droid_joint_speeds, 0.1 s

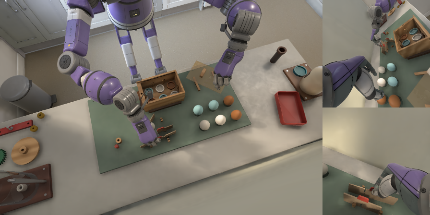R joints 97 29 -65 76 48 -57 52, 697 -80 70, 9 29 -95, 100 -2 9, 0, tips 15 40 125, 16 57 126, 6 44 74, -10 40 66. L joints 92 49 -39 95 76 -80 -31, 594 232 178, 26 15 -95, -50 86 0, 30, tips 15 -16 124, 15 -78 125, 6 -44 74, -10 -40 66. Torso joints 396. Base. Camera 888 -88 825, -38 8 -92, 30 95 -4

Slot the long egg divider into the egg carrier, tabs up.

[0.06, 0.00, 0.03, 0.03, 0.04, -0.08, -0.01, 1.00, 0.000, 0.000, 0.000, 0.001, 0.013, 0.002, 0.000, 0.000, 0.000, 0.000, 0.000, 0.000, 0.00, 0.00, 0.00, 0.00, 0.00, 0.00, 0.00, 0.69, 0.000, 0.000, 0.000, 0.000, 0.000, 0.000, 0.000, 0.000, 0.000, 0.000, 0.000, 0.000, 0.000, 0.000, 0.000, 0.00]
